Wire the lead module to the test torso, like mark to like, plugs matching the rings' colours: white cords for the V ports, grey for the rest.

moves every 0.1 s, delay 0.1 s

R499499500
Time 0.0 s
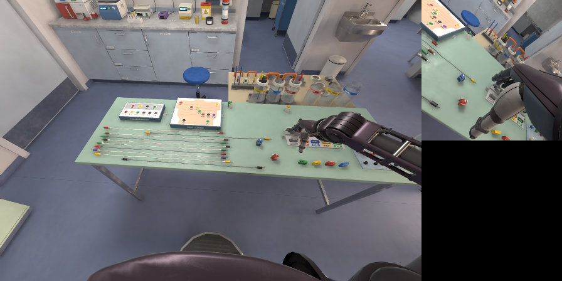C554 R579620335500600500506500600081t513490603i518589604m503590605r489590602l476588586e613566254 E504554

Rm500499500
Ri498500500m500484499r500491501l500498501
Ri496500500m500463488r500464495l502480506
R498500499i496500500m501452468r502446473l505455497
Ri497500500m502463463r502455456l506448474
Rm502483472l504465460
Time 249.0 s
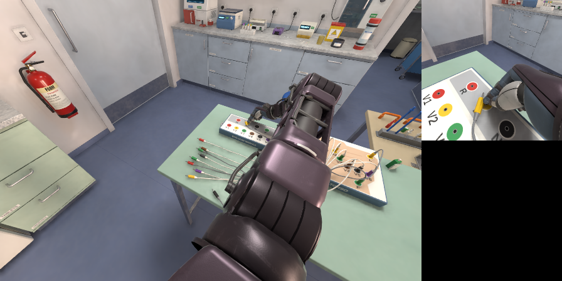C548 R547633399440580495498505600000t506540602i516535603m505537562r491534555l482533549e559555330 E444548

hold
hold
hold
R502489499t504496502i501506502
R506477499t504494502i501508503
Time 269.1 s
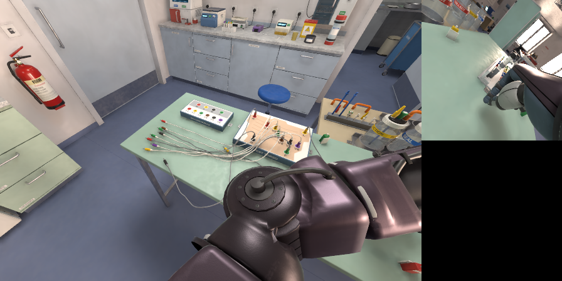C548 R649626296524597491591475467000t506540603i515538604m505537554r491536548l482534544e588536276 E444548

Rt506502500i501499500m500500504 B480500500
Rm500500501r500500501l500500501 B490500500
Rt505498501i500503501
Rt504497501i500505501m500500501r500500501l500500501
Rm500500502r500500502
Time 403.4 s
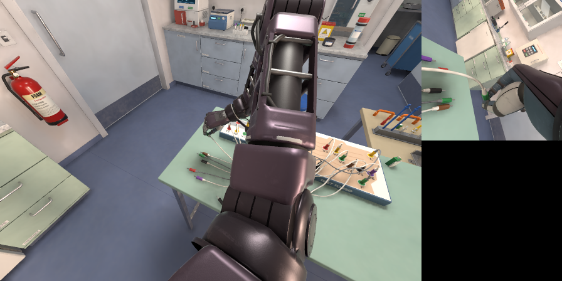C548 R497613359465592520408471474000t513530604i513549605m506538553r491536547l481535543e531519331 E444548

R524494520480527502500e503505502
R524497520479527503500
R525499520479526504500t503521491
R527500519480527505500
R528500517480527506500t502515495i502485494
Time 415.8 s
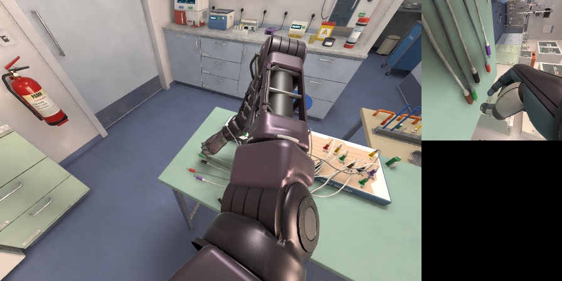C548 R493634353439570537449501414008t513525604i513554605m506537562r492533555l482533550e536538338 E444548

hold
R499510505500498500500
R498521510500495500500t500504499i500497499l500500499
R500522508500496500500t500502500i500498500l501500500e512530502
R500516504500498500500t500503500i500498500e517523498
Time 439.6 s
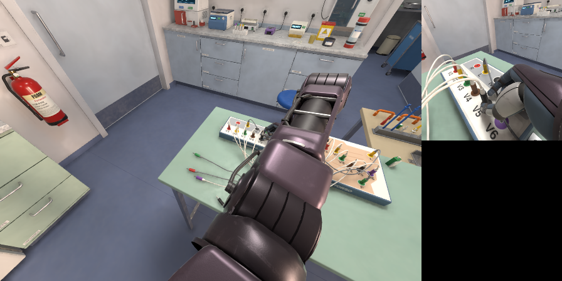C548 R559632371427568494491498600009t513524604i513554606m506536562r492534555l482533548e562552327 E444548

R494485498501500482500
R494485498501500481500
R495485499502500481500l501500501
R496486499502500482500t500505500i500494500
R496489499501500482500
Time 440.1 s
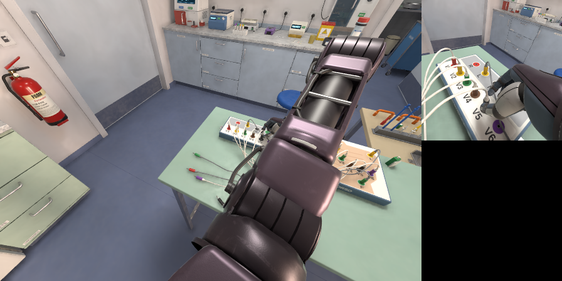C548 R558625371454589497491498600008t513525604i513554606m506536563r492534555l482533550e560529322 E444548

R496491500501500482500t500505500i501493500
R497494500501500482500t500505500i501493500
R497497499501500483500t500504500i501494499
R497500499501500488500t500505500i501494499
Rt500505500i501494499
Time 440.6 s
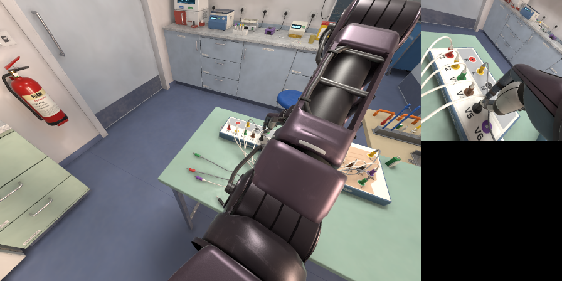C548 R558622371482598499490499600000t513532605i514545606m506536563r492534556l482533550e558521320 E444548

R499504499t500505500
R499507499t500507499i501494498
R499510499i500498499
R499512499t501513495i502489496m500500499r500500499l500500499
R500514499t502522490i504480491m500500497r500500497l500500498
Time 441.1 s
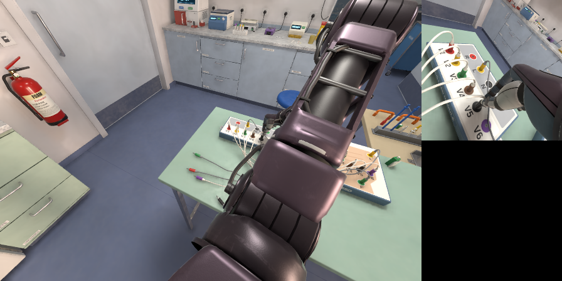C548 R558624371486599500490499600000t513534606i514544606m506536563r492534556l482533550e558522321 E444548

R499514499t503529485i505473485
R499513499t502524489i503479489m500500497l500500498
Rt502519493i503485494m500500497r500500498l500500498
Rt501512496i502491497r500500498
hold
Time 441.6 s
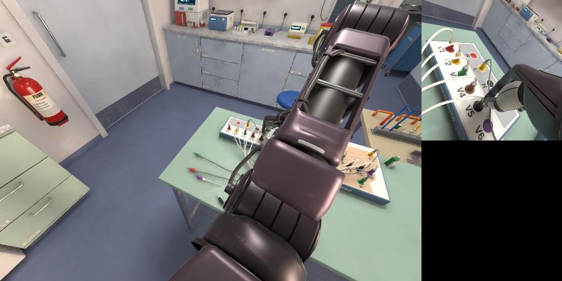C548 R558626372486599501490498600000t512533605i514543605m506537559r492534553l482533547e558524323 E444548

hold
Rm500500501
Rr500500501
R499508498
R499503498
R498502499t500510497i500494498l500500501
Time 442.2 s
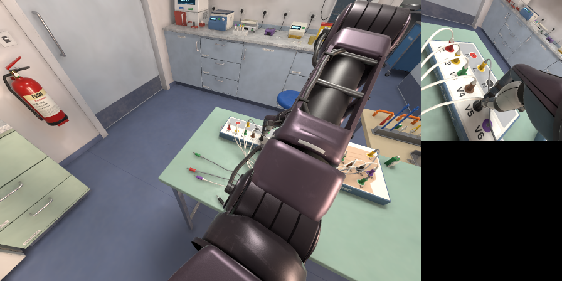C548 R558625372486599500490498600000t513532606i515542605m506537558r492534552l482533546e558523322 E444548

R498502498t499502498i499502499m500500502r500500502
Rt500494499i499510500m500500504l500500502
R499503498t500492499i498512500l500500502
Rt501491499i498514499r500500502
Rt500495500i497512499l500500501
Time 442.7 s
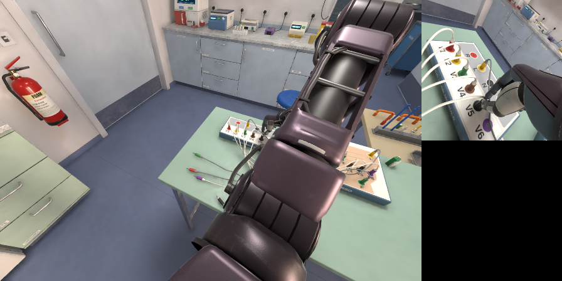C548 R558625371486599499490499600003t513527604i514549605m506536562r492534554l482533549e558522321 E444548

Rt500499500i499504500l500500501
Ri500499501
hold
hold
hold
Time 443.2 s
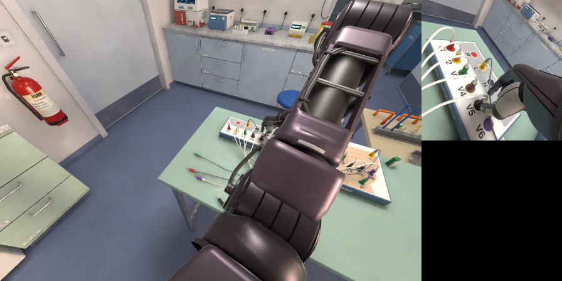C548 R558626371486599499490499600008t513525604i513554605m506537562r492534555l482533550e558523321 E444548

hold
R501494500
R504487499
R508484493
R512486484t500502500i500497500
R514502480t500504500i501495500
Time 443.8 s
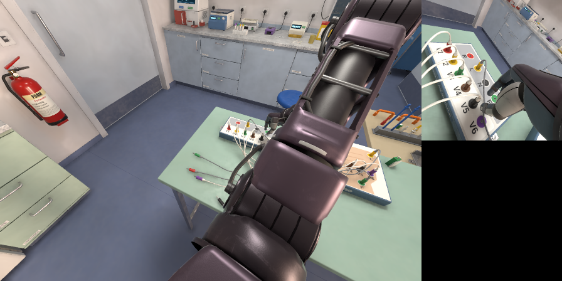C548 R561621369486599499490499600008t513525604i513554605m506537562r492534555l482533550e558519319 E444548

R512523482t500504500i501494500
R508533489t500504500i501494500
R503532496t500504500i500494500
R502520503t499504500i500494500
R505508509t499504500i500495499
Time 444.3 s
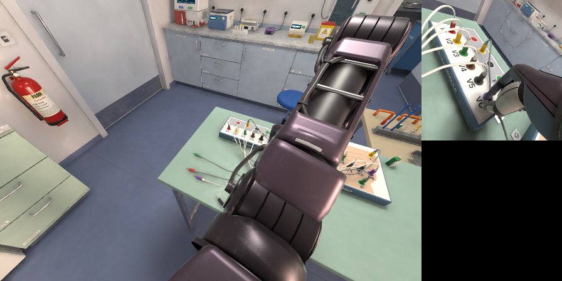C548 R566632363486599499490499600000t513531604i514546606m506537562r492534555l482533550e561527320 E444548

R507500512t500504500
R507499512t500505500
R503492507t500506500i500497499
R499481501t500507499
R497473496t501508499
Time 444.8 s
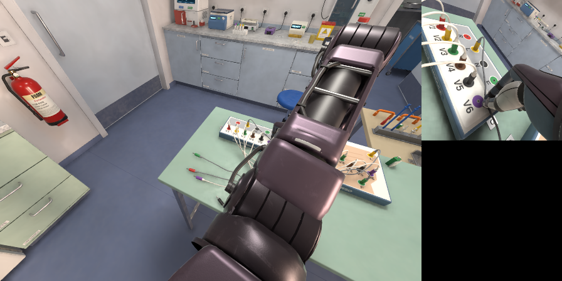C548 R569631368486599499490499600000t512533606i514541605m506537562r492534555l482533550e561530322 E444548

R496470494t501509497i501492497m500500499r500500499
R496477496t502511496i502489496m500500497r500500497l501500498
Rt501503498i500500501
R499499500t501503499m500500499r500500499l500500499
R499500500t501503499i500502500m500500501r500500501l500500501
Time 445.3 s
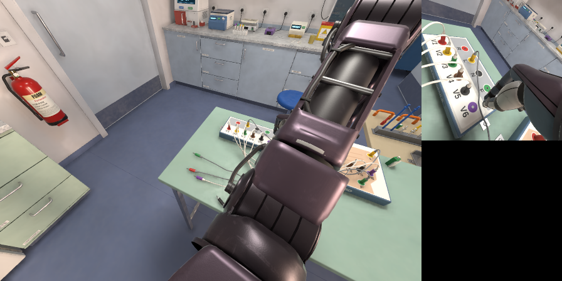C548 R568621367486599499490499600000t512533605i514542605m506537560r492534553l482533548e559520318 E444548

Rt501506498i501497499
hold
Rt501505499i500499500
Rt501503499
Rt501505498i500499499r500500501
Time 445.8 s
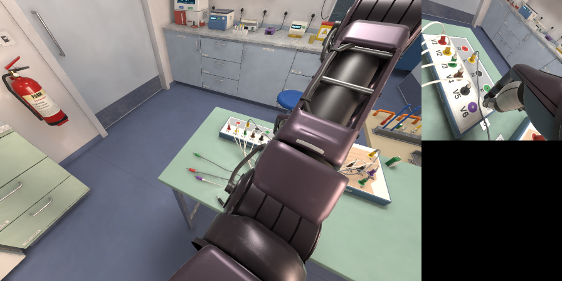C548 R568621367486599499490499600000t512533605i515542605m506537561r492534554l482533549e559520318 E444548

Rt501506498i501497499r499500500
Ri501496498m500500499l500500499
Rt501505498i500498499r500500499
Rt501503499i499500500
Rt500502499i499502500m500500501r500500501l500500501
Rt501504499i500501500r500500501
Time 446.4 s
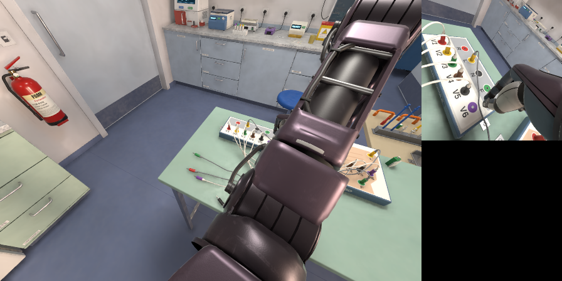C548 R568621367486599499490499600000t512533605i514542605m506537560r492534554l482533548e559520318 E444548

Rt501507498i501497499m499500500r500501500l501500500
R499493499t501505498i501499499r500500499
R498484499t501498499i499506500m500500501r500500501l501500500
R490479499501496499500t501491500i499512501l500500501
R480479498501491498500t501490500i499513500m500500502
R470485497503485496500t500492500i499510500
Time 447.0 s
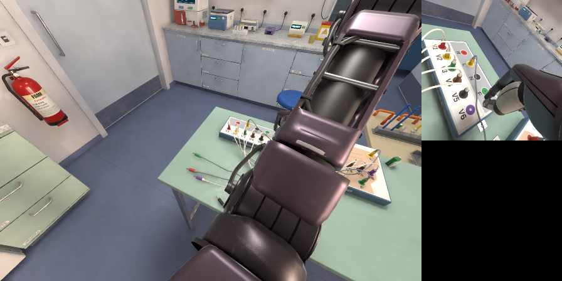C548 R566615367487599500488499599000t512531604i514546605m505537561r492534555l483533549e557515316 E444548

R463491497504479495500i499504500
R461496496506474495500t500499500
R460500495507470494500i499500500
R461501492508468494500t500501500
R462501489509467494500
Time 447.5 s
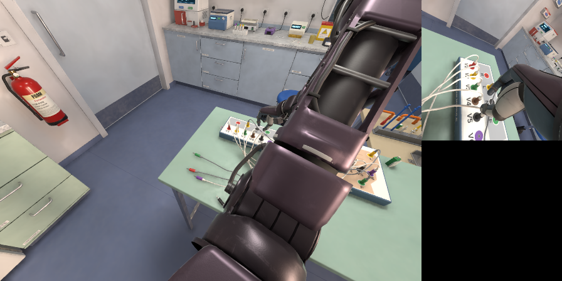C548 R549611365496600505449494586010t512524604i513555606m505537562r492534555l482533550e556511313 E444548

R463501487510467495500
R464502484510467496500
R465503482510467497500
R465503481511466498500
R466503480511467498500
